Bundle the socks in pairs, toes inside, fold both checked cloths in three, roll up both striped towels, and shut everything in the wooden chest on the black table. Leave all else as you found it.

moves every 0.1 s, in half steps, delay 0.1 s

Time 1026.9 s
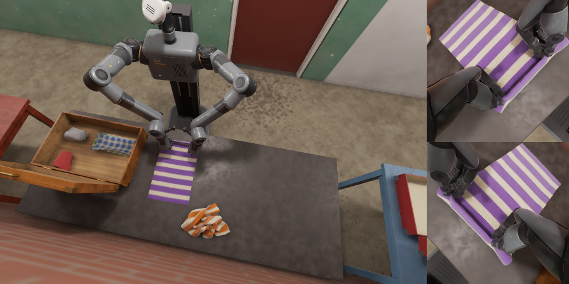C567 R432802368509581558507558418000t517540624i524552625m506552625r487548621e369687396 L472800362509581558535443574000t514461624i524446625m506449626r487452621e534691393

R495512483532498495500 L498514483532500495500
R496512489531500496500 L499512489532502495500
R498508496520500498500 L499506494520502498500
R499502502508498499500
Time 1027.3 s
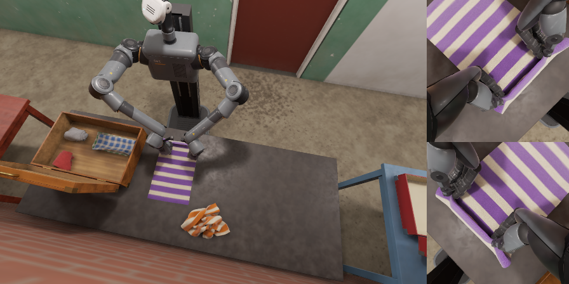C567 R432804366512567573508572432000t517539624i524552625m506552625r487548621e368698394 L471802360511567573534428561000t514461624i524447625m506449626r487452621e528698388

R499498502
hold
L502500501501500498500
hold
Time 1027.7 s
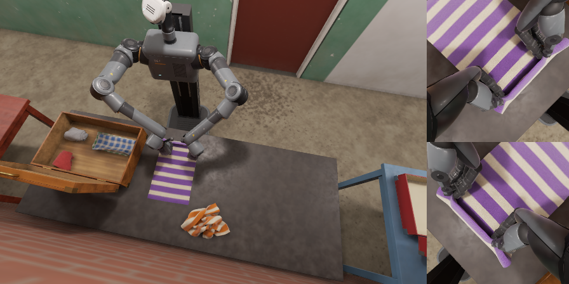C567 R432804366511567573509573432000t517539624i524552625m506552625r487548621e368699394 L471802360511567573534428561000t514461624i524447625m506449626r487452621e528698388

hold
hold
R498500496503500500500 L501500496503500500500
R496502489506500499500 L502502488506500499500
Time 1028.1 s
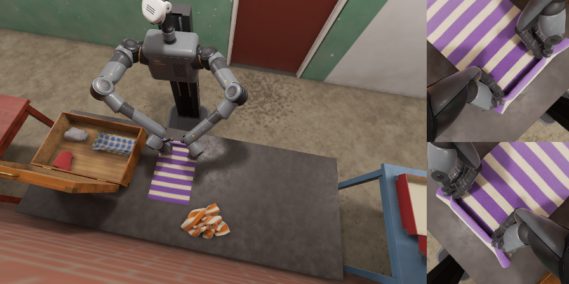C567 R432804366511567574509573432000t517539624i524552625m506552625r487548621e368699394 L471802360511566574533427560000t514461624i524447625m506450626r487452621e527699388

R496504486508500499500 L500504484507502498500
R496502486508500499500 L498502486507502498500
L501500493
R498500499
